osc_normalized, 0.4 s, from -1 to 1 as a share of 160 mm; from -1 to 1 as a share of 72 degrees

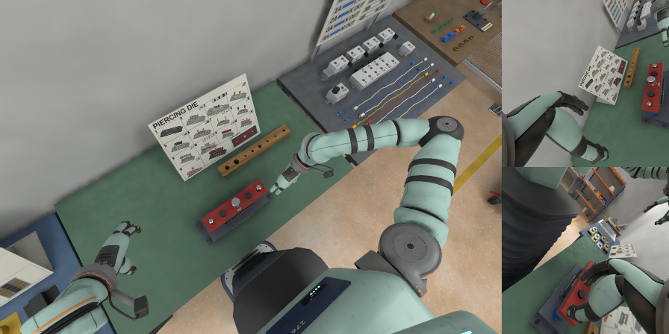R 321 -197 1094, 1 0 -100, -1 100 0, 45, tips 12 11 104, 20 68 105, 5 68 105. L 380 224 1290, 0 0 -100, -87 50 0, 66, tips 12 0 104, 20 -79 105, 5 -79 105. Base. Camera 244 64 1844, 24 -27 -93, -60 -80 8

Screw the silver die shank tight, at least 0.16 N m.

done
